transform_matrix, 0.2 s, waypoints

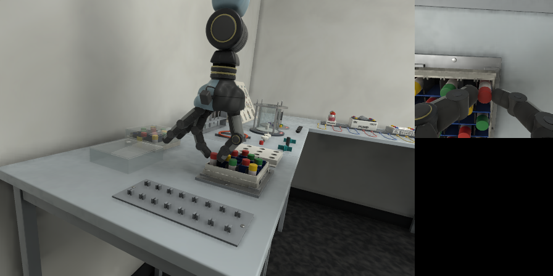R 566 101 70, 0 0 -100, 100 0 0, 15, tips 0 -19 176, 30 126 155, 0 19 176, -30 127 155. Camera 352 608 235, 41 -88 -23, -89 -44 9
matrix: -0.002 1.000 0.004 0.566 1.000 0.002 -0.001 0.101 -0.001 0.004 -1.000 0.070; gripper: 0.015; thumb: 0.000 -0.019 0.176; index: 0.030 0.126 0.155; middle: 0.000 0.019 0.176; ring: -0.030 0.127 0.155

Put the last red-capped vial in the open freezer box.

matrix: -0.003 1.000 0.006 0.565 1.000 0.003 -0.001 0.101 -0.001 0.006 -1.000 0.066; gripper: 0.001; thumb: 0.000 -0.015 0.175; index: 0.030 0.126 0.156; middle: 0.000 0.014 0.175
